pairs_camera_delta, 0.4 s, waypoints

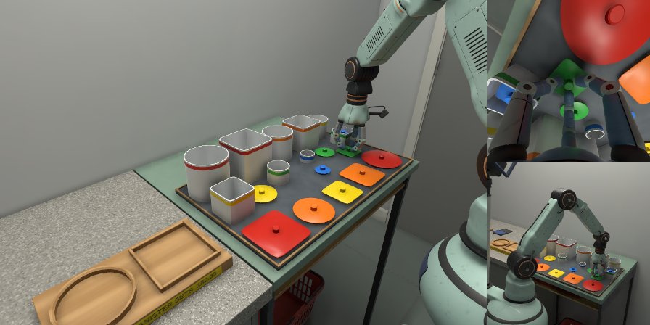R 352 -55 1023, 3 88 48, -60 40 -70, 22, tips 0 -19 147, 17 10 146, -17 10 147. Base. Camera 1393, -3 -88 -48

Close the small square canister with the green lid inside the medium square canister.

position x=+0 y=+0 z=+0 rotation rx=+0.1 ry=+0.0 rz=+0.0 grip=-9 thumb thumb_x=+0 thumb_y=+5 thumb_z=+0 index index_x=-4 index_y=-2 index_z=+0 middle middle_x=+4 middle_y=-3 middle_z=+0 | base forward=+0 left=+0 turn_left=+0.0
